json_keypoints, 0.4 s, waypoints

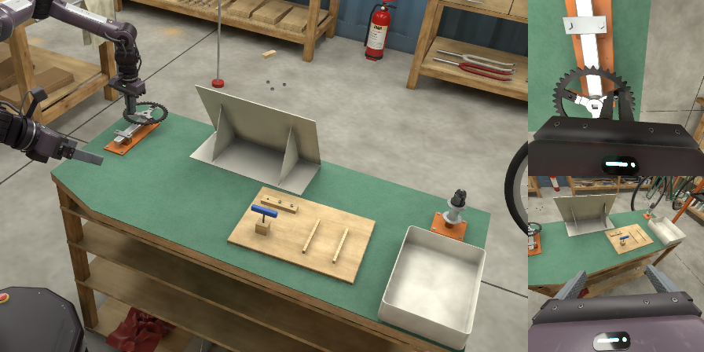R 451 -210 1261, 66 45 -59, 67 -72 20, 110. L 391 547 911, 0 0 -100, -86 52 0, 9. Base. Camera 791 -1212 1992, 5 79 -61, 100 0 7
{"right": {"points": [371.0, -264.6, 1332.1, 407.4, -163.9, 1247.5, 494.3, -256.9, 1274.0]}, "left": {"points": [391.0, 546.8, 1030.9, 378.4, 554.4, 910.9, 403.1, 539.5, 910.8]}, "base": [0.0, 0.0, 0.000]}

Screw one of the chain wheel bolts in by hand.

{"right": {"points": [371.1, -264.5, 1332.0, 407.5, -163.8, 1247.4, 494.3, -256.8, 1274.0]}, "left": {"points": [392.2, 546.6, 1030.8, 389.9, 559.7, 910.9, 393.9, 534.1, 910.8]}}
